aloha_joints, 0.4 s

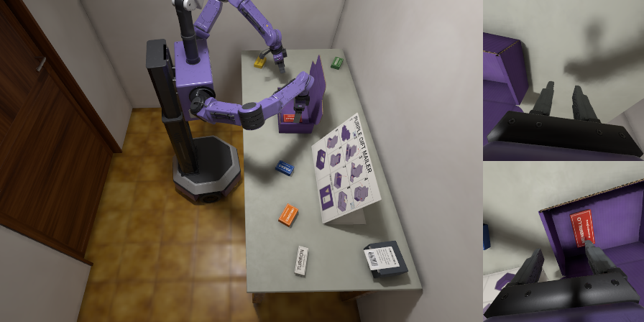R joints 128 45 54 96 -36 -96 84, 528 -239 125, 1 0 -100, 25 97 0, 80. L joints 146 20 34 107 -43 -50 59, 543 123 117, 34 -6 -94, 17 99 0, 37. Torso joints 618. Base. Camera 113 -1143 1193, 7 53 -85, 99 -16 -1
[2.541, 0.345, 0.586, 1.861, -0.754, -0.873, 1.021, 0.40, 2.231, 0.784, 0.936, 1.671, -0.624, -1.682, 1.470, 0.85, 0.618, 0.000, 0.000, 0.000]

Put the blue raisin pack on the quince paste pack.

[2.541, 0.344, 0.586, 1.861, -0.756, -0.871, 1.022, 0.40, 2.367, 1.105, 0.822, 1.803, -0.694, -1.802, 1.525, 0.85, 0.618, 0.000, 0.000, 0.000]
